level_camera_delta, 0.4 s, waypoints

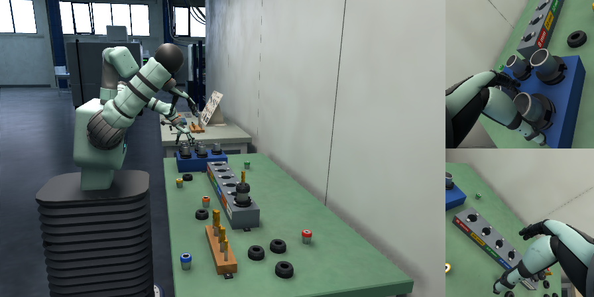R -172 210 1353, 0 100 0, 98 0 20, 81, tips 13 -10 103, 20 89 104, 6 90 105. L -216 449 1755, 0 100 0, -93 0 36, 81, tips 13 10 103, 20 -89 104, 5 -89 105. Camera 576, 0 26 97, 100 -1 0

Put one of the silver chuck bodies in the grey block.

R505518465500531500488t500509501i500491501m500490500 L500534500500500499480t500487501i500517501m500514500
